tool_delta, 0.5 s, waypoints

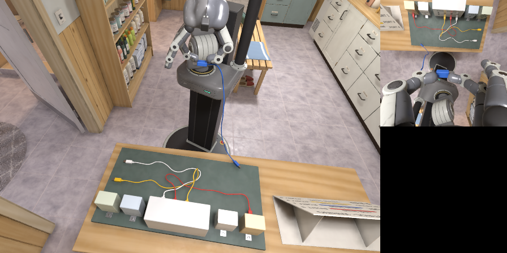R 47 329 523, 0 100 -5, -99 0 13, 22, tips 0 -26 158, 30 95 176, 0 19 161, -30 100 174. Base. Camera 886, 3 78 63, 100 -4 0

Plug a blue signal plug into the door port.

R504501501500501500486t500509495i500500500m500486493r500500500 B500500500
